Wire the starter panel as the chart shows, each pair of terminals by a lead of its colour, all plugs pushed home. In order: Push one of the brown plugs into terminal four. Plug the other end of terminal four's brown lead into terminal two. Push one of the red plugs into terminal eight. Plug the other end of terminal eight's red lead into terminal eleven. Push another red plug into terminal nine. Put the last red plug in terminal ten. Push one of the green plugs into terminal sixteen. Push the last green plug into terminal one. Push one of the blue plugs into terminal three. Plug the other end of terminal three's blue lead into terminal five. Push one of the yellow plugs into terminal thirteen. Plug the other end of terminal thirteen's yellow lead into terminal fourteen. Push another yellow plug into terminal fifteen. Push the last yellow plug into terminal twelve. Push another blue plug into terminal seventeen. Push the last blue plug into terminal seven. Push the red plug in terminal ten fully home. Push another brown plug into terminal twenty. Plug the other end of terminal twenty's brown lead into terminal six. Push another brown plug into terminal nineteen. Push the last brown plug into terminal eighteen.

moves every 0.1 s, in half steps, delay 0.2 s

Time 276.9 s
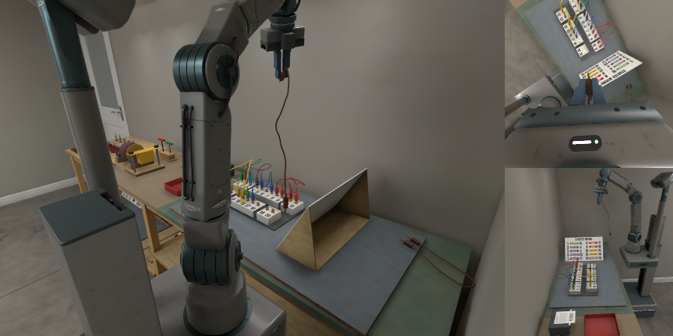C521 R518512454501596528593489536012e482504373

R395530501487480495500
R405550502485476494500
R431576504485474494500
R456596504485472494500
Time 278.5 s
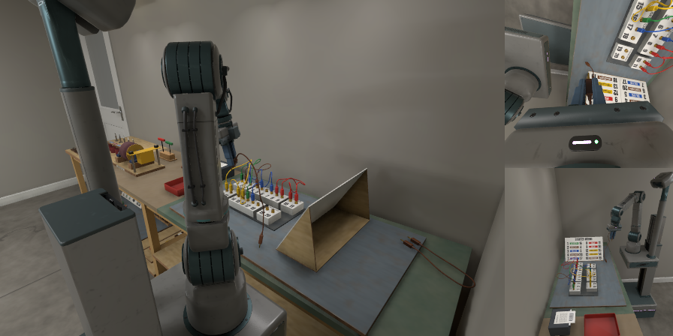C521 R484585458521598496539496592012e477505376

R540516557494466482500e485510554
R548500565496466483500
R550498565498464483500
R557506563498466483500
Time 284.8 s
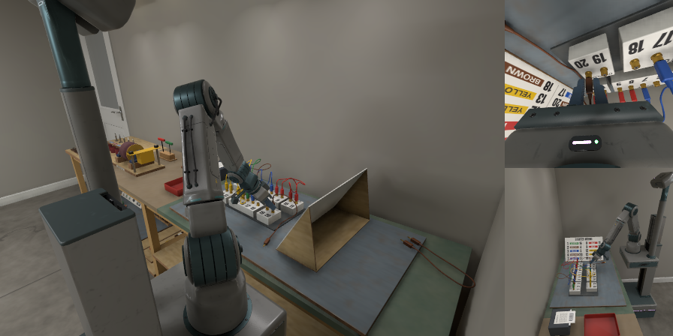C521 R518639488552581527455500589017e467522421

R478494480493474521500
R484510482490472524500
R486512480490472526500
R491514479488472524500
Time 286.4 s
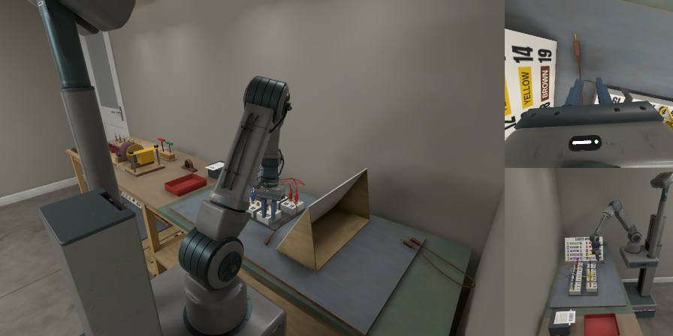C521 R514641467492598481412502548027e513524413

R499514471467494517500
R497514470469494517500
R498514475472496516500
R499510479476498513500
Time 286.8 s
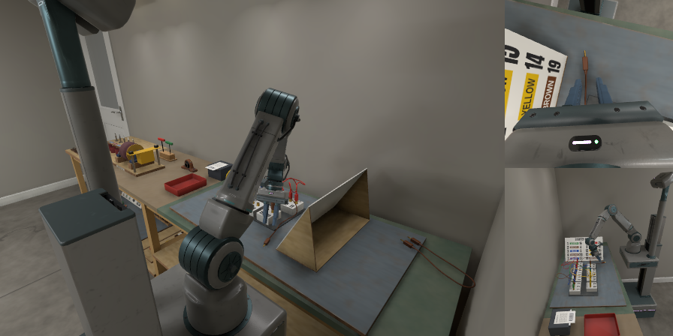C521 R514644460481589458409501542027e520533420

R497508485484498508500e519528515
R498504489490498506500
R499502494493500504500
R500502498
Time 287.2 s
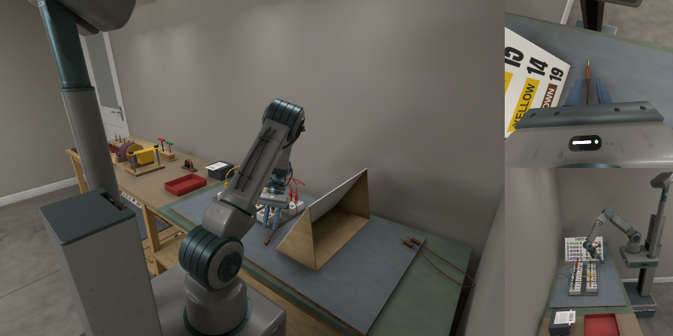C521 R514646457476581446409500541027e524539423

R499502498498500501500
hold
hold
hold
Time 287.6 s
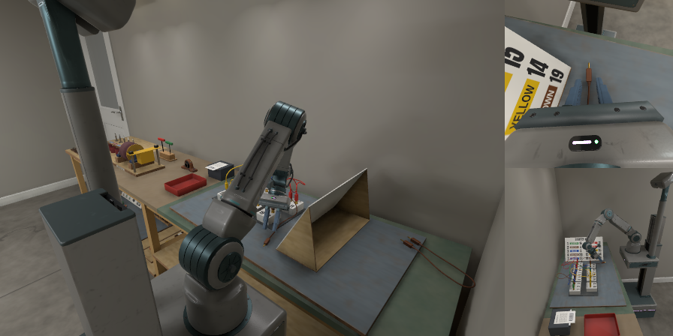C521 R513646456475579444409500541027e524540424

R492520482496508501500
R484538463491514502500
R485540461493512502500
R488530472498506501500
R492522484
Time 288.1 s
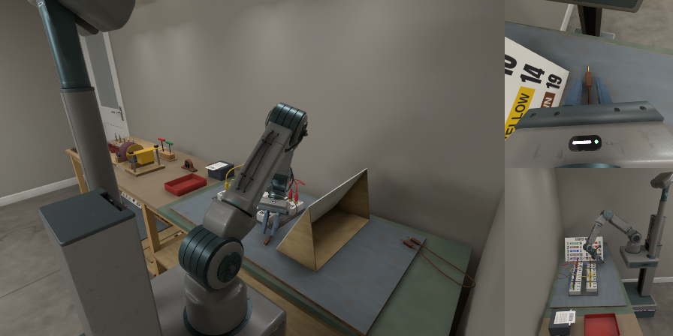C521 R511651452471577443411500546027e526542425

R497516495
R500508500
hold
hold
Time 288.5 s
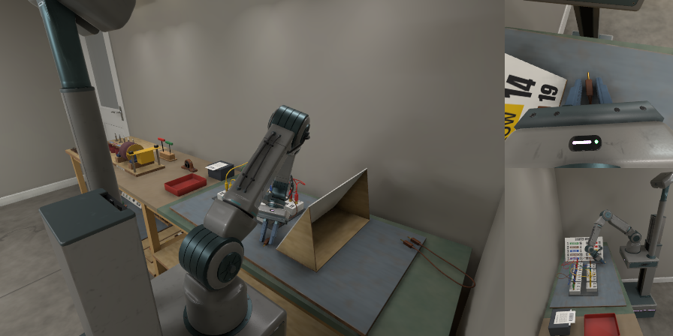C521 R510655449469576443412500548027e527543425

R500508500500500500473
hold
hold
hold
hold
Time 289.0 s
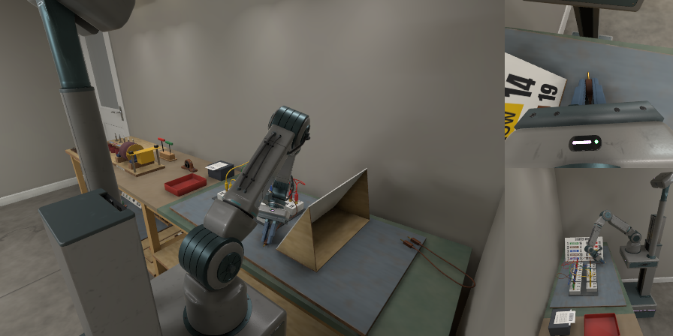C521 R510655449469576443412500548012e527543425

hold
R501476504505500497500
R501444513508500494500
R498428533517502488500
R498436551525504483500
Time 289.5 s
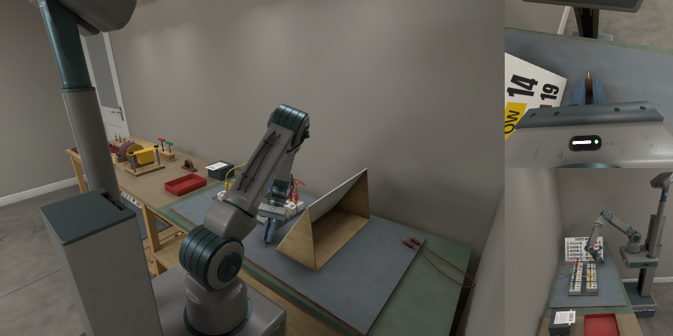C521 R510649450470578445412500548012e525538422

R500444562529504480500
R501448564530504478500
R501450564530504476500
R501452564530504476500
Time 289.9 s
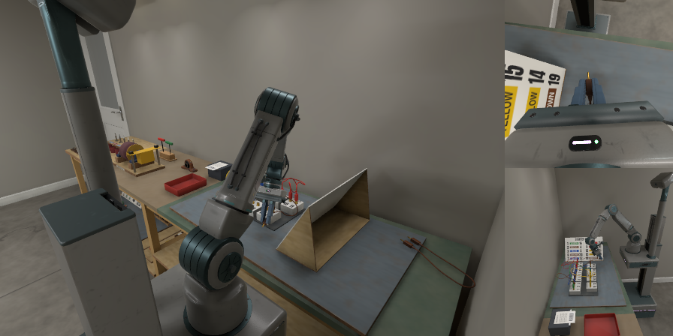C521 R510636462481591463414503551012e516528416

R501450564530504476500
R501448564530506476500
R503448564529506474500
R503450564529506474500
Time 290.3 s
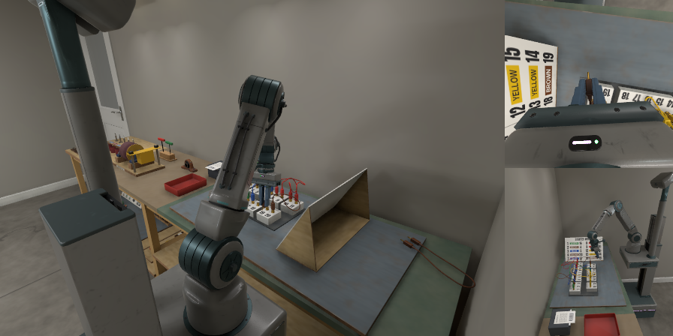C521 R510626476496599484416506555012e506520411

R503456566528506476500
R504462569530506476500
R506472571530506476500
R505480573530506476500
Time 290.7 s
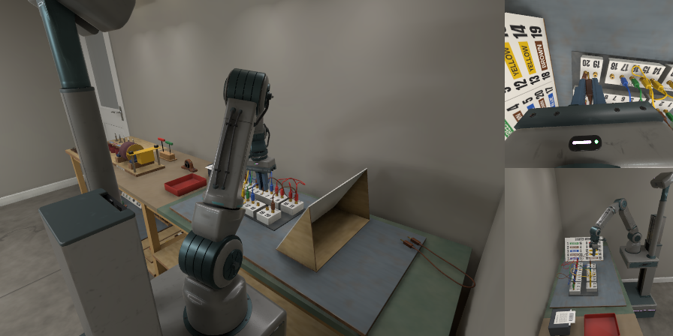C521 R511616490514599505421508560012e498517409

R507492576532506477500
R508502576532506477500
R510510578532506479500
R511516581532506479500
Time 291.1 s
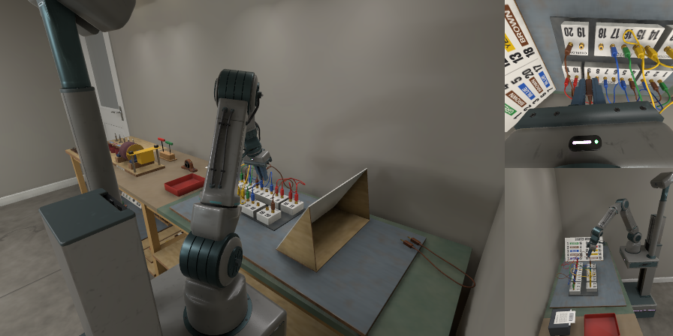C521 R512614506531592525425507566012e493518413

R511520581532504477500e467526550
R510520580532504477500
R511520581532504477500
R510524578530504476500
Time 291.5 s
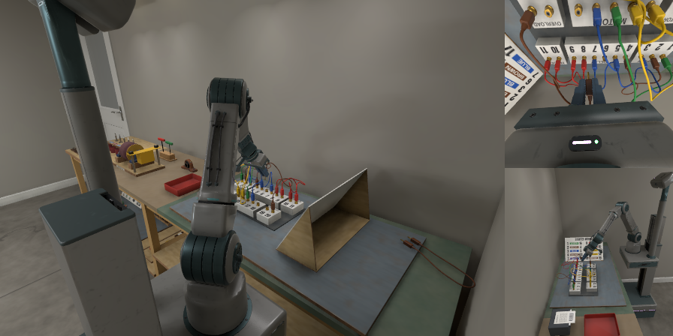C521 R514617523545578544428503570012e486523424

R506544561524502479500
R504562542516500485500
R505560522510500492500
R504546507
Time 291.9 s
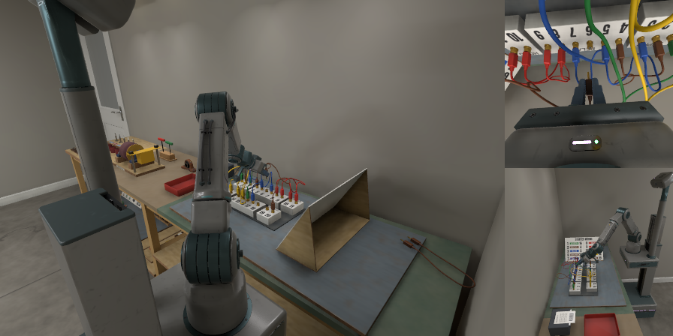C521 R515626537556562555430500571012e475534436

R502532499
R500522498
R500514498
R500508498
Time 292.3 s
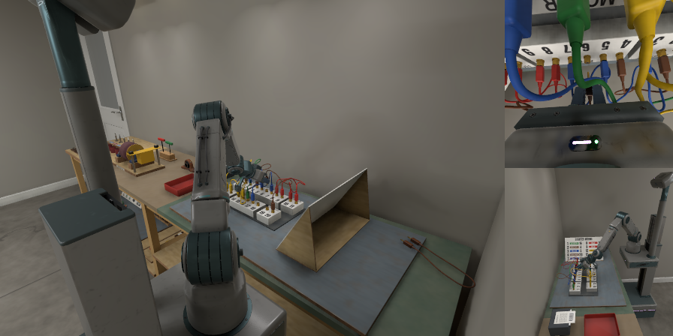C521 R515634538557560556430500571012e473539440

R500506500
hold
R500502500
hold
